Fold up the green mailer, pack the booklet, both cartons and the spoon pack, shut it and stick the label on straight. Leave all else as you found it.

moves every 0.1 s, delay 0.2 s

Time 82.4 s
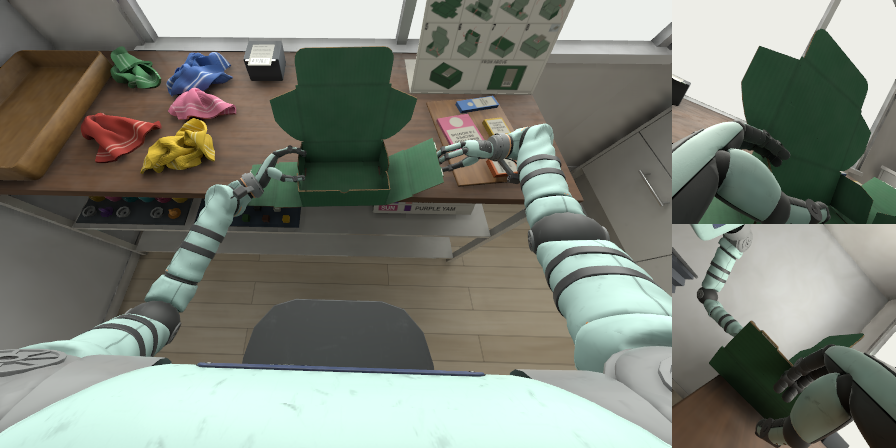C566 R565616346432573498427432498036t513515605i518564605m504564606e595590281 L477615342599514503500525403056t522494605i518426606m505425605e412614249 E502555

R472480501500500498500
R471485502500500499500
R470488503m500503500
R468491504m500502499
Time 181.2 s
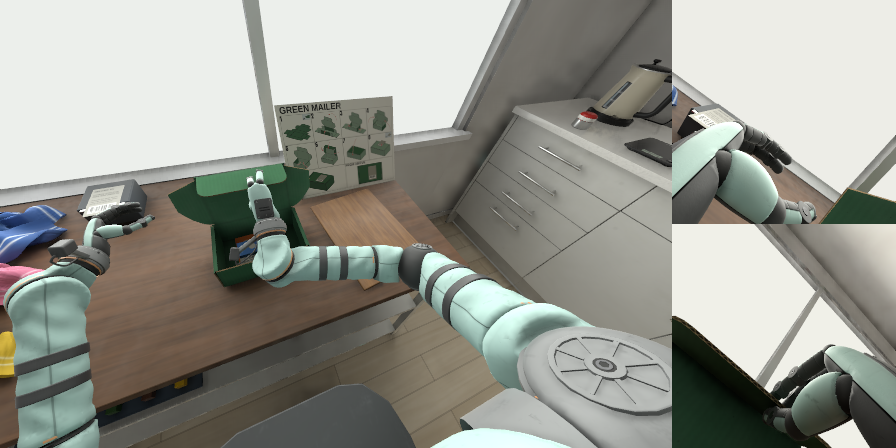C549 R459580350463531588497405532005t512529604i518545606m501548606e551596310 L399595336556514582582500443042t513488604i517434605m503433605e421619224 E478539

R513475475486500495500t500487500i500518499m501512499e499503497 L503499502
R525482477491500498500t500484500i500518499m501515499e510505496 L502499502
R537492483495499503500t500489500i500513500m502512500e527509493 L502499502
R541502498491498511500i499506500e540509490 L503498502
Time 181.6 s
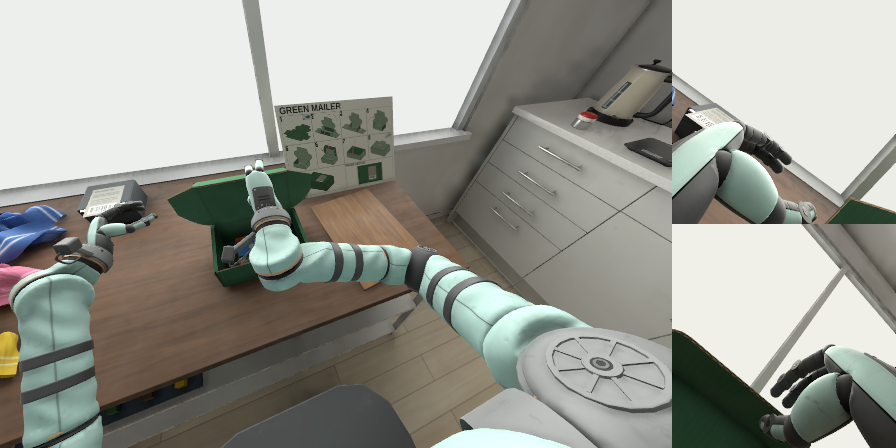C549 R466573341465547581491412547029t512518604i518560605m501560605e553598308 L400595337556514582582500443042t513488604i517434605m503433605e422619226 E478539

R541509513486496519500e547506488 L504498502
R540514522482494524500e553503486 L503498502
R539516525480493526500e554498484 L502499502
R538516526479493527500e552493482 L502498502e495498501
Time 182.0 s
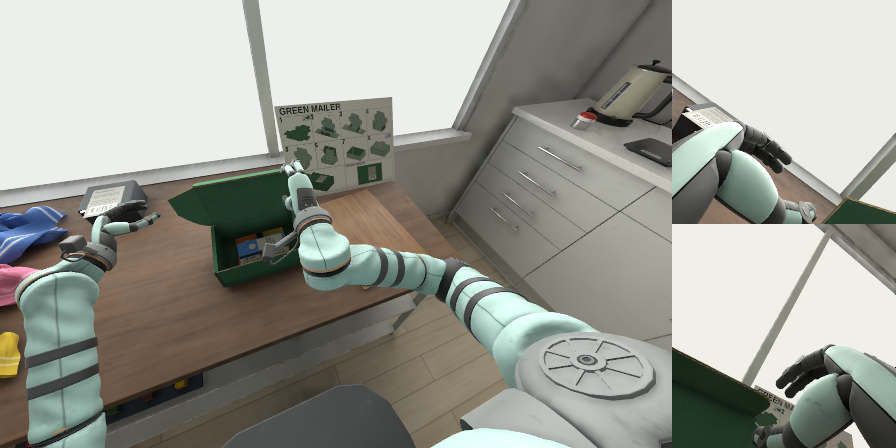C549 R484578346443551564511427568042t512512604i517566605m503567605e573601303 L401595338556514582582500443042t513488604i517434605m503433605e422619227 E478539

R537516526480493527500e547491481 L502498502e493497500
R531517528480493526500e537491483 L502499501e496498501
R523517531481493524500e523493489 L502498501
R512518535482494523500e506498497 L501499502
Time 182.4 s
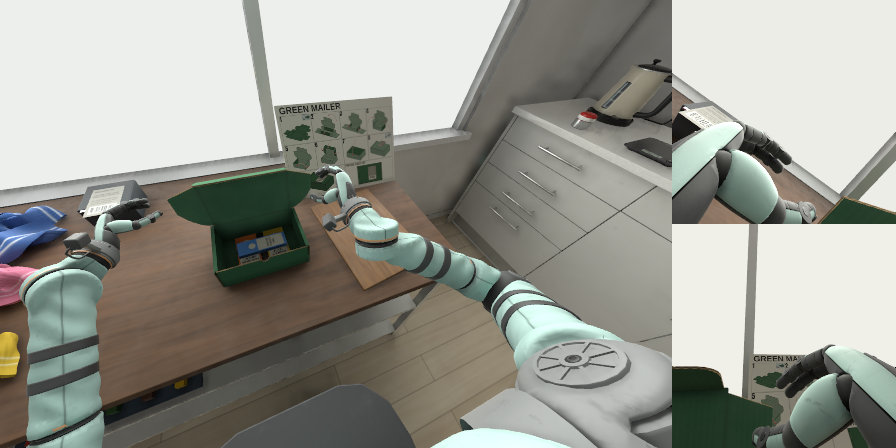C549 R497585356421542544524456586042t512512604i517566605m503567605e594597295 L401595340556514582582500443042t513488604i517434605m503433605e420619227 E478539

R501519538483494522500e493502505 L501499502
R493519541484494521500e483502512 L501499502
R490518539485495519500e478501516 L501499501
R493510523491497512500e484500511 L501499500
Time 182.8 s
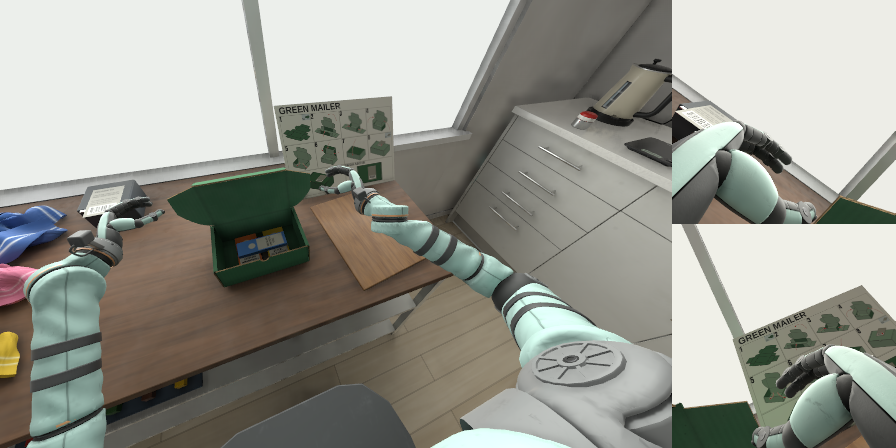C549 R498593373406522526525490596042t512512604i517566605m503567605e593597297 L402595341556514582582500443042t513488604i517434605m503433605e420618228 E478539

R497502506
hold
hold
hold
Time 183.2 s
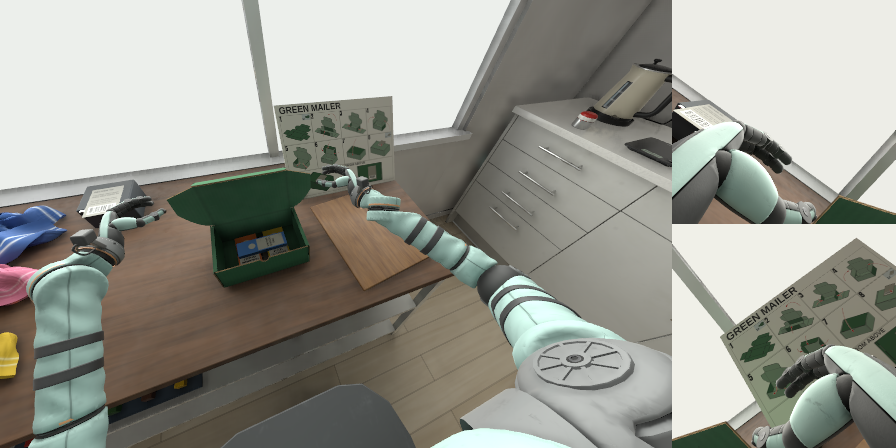C549 R497596379403513522523500597042t512512604i517566605m503567605e589597299 L402595341556514582582500443042t513488604i517434605m503433605e421618228 E478539

hold
R498499499
L500499499
R499498499
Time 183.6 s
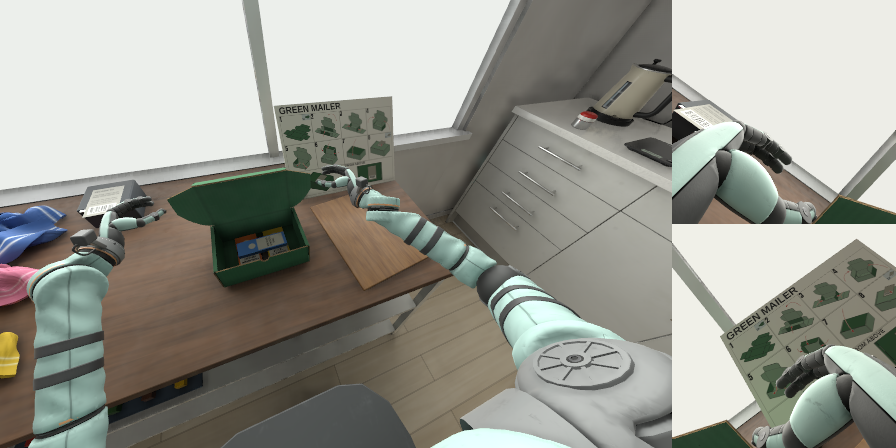C549 R496596379403514522523500597042t512512604i517566605m503567605e589597299 L402595341556514582582500443042t513488604i517434605m503433605e421618228 E478539

R499498499
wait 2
Le489496497
L500498499e471491490
L499498499e461486487
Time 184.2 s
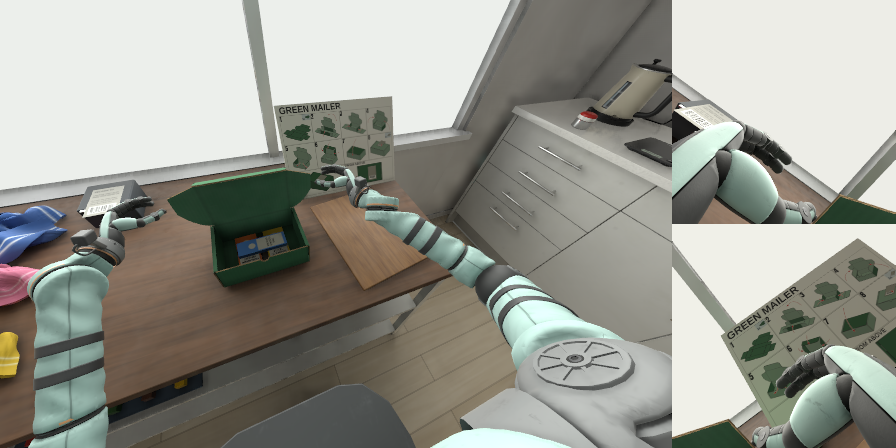C549 R496596379404514522523500597042t512512604i517566605m503567605e589597299 L402596341556514582582500443042t513488604i517434605m503433605e419618227 E478539

Le461482489
Le465480491
Le468479493
R500499498t500503500i500499500m501498500 L501499498t500498500i500502500m500501500e472479496
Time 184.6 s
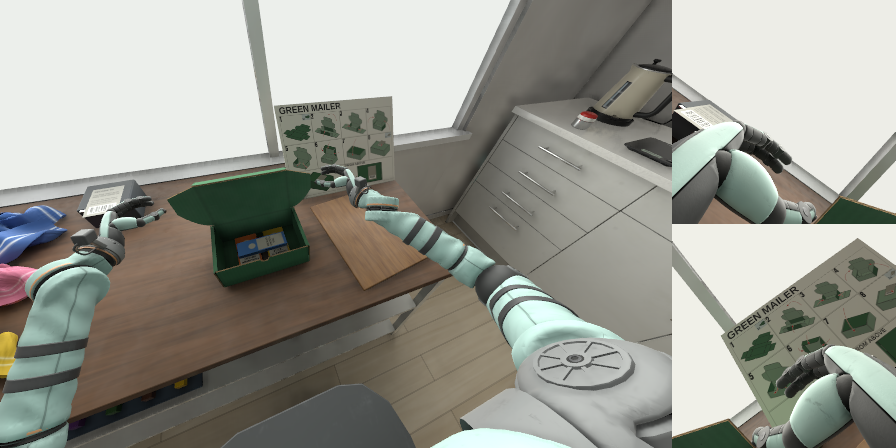C549 R496596379404514522523500597042t512512604i517566605m503567605e589597299 L402596341556514582583500444042t513488604i517434605m503433605e403611222 E478539

R497499493t500506500i500495500m501495500 L507498497t500494500i500505500m500504500e485489497
R492498486500499499500 L515497495500501500500e500500499
R485498485t500504500i500496500m500495500 L522498499i500505500m500504500e511508504
R478498488500499500500t500504500i500496500m500495500 L526498506t500496500i500505500m500504500e517510512
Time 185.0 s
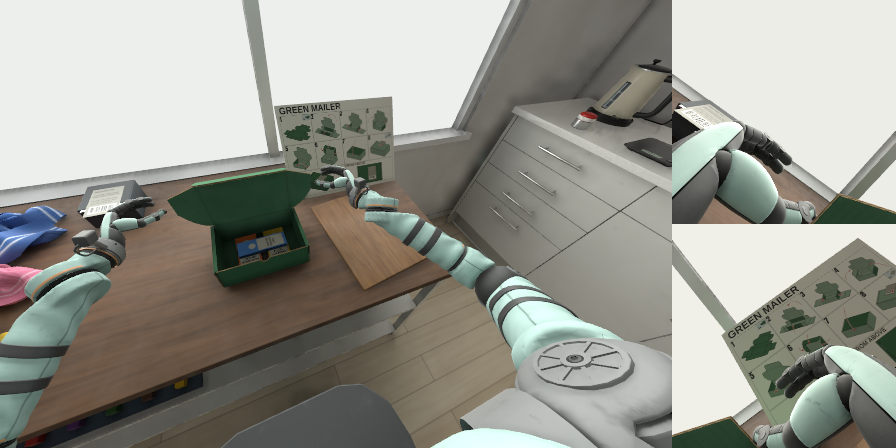C549 R494596376403514522522500598034t512516604i517563605m504563605e589598298 L405596340556514582582500443035t513484604i517437605m503436605e397607219 E478539

R475499490i500496500m500495500 L525499509i500505500m500504500e519510515
R476499491t500503500i500496500m500495500 L523498509t500497500i500505500m500504500e518508514
R485498494t500503500i500496500m500495500 L516498505t500497500i500505500m500504500e512505510
R495497497t500504500i500496500m500495500 Lt500497500i500505500m500504500e505502505
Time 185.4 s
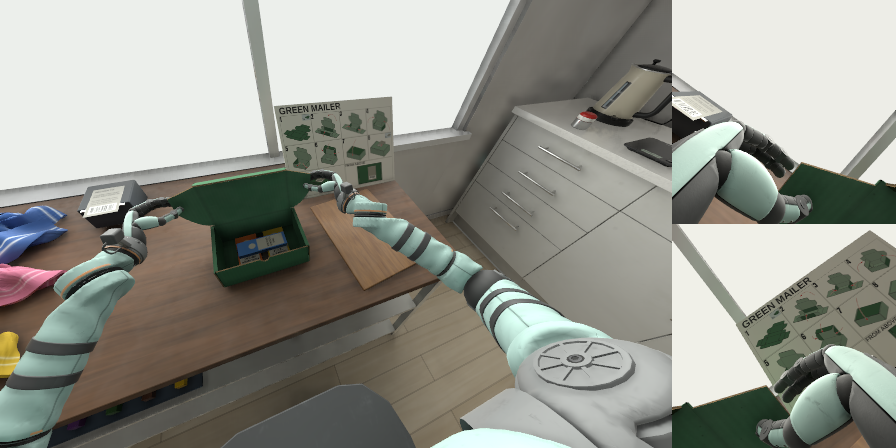C549 R485596372403514521521500598026t512519604i517559605m504558605e581602299 L415596343556514581582500443027t513481604i517442605m503440605e405611224 E478539

Rt500504500i500496500m500495500 Lt500497500i500505500m500504500
Rt500504500i500496500m500495500 Lt500496500i500505500m500504500
Rt500504500i500496500m500495500 Li500506500m500504500
R500499499t500504500i500496500m500495500 Lt500496500i500506500m500504500
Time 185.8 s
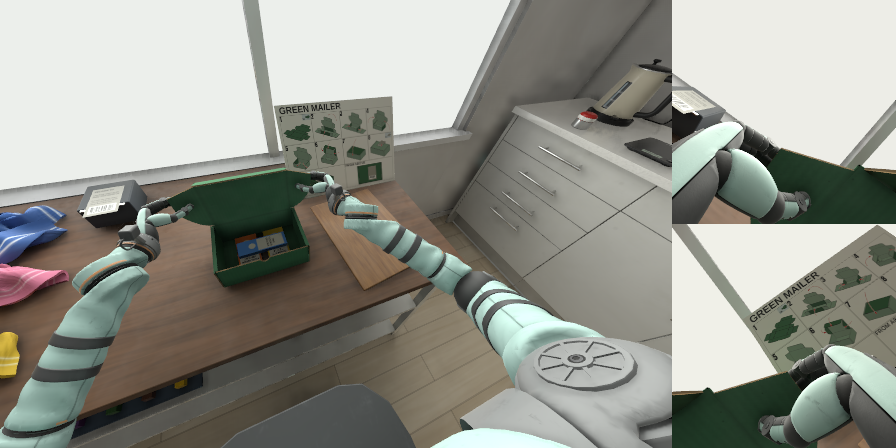C549 R482596371403514521521500598017t513523604i517554605m504552605e580603299 L418595344556514581582500443019t513478604i517448605m504445605e406612225 E478539

R500499498500501500500t500504500i500496500m500495500 L501499498500497500500t500496500i500506499m500504500
R501498497500504500500t500504500i500496500m500495500 L503499496500492500500t499496500i500501499m500504500
R501498495500509500500t500504500i500496500m500495500 L505498495500488500500t499496500m500504500
R500499492500514500500t500504500i500495500m500499500 L506498494500484500500t500501500m500504500e546518504
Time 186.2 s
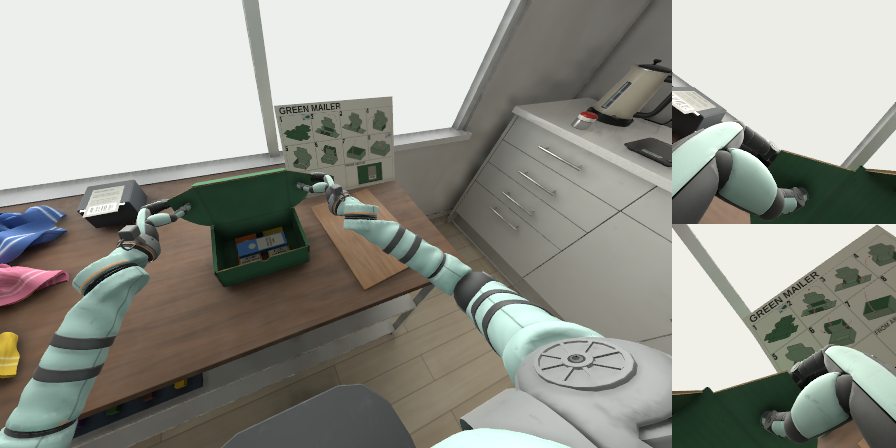C549 R483596371404514524524500597007t513528604i517549605m504546606e579604298 L418596344552514584585500447008t513473604i517455605m504450605e411615225 E478539

R499499490500519500500t500502499i500499499m500499499 L507499493500480500500t500502500i500499500m500504500e550516505
R498499489500523500500t501507497i500496498m500497498 L508499493500476500500i500499500m500505500e551511508
R497499488501526500500t501513495i500494497m500495497e448524468 L510499493500474500500t500499500m500503500e550506510
R496498488501527501500i500493497e445517469 L511498494500474500500t501494499i500504499m500500499e545501512
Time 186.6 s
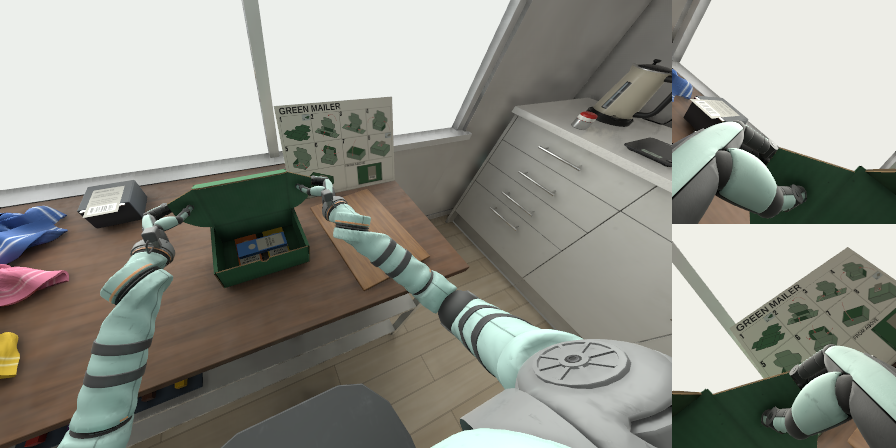C549 R483596368414515548549500587004t513529604i517547605m504545606e565616287 L419596342526515595596500474009t513474604i517451605m504455605e431622227 E478539

R494498486500518501500 L513498494501482500500t501488497i500508498m500500499e527499509
R493498485500508500500m500494497 L515498494501492500500t501485495i500511496m500502498e507500503
R491498486i499496499 L516498497t501488496m500504498e502500502
R488499487 L516498499i499506498m500507497e501499503
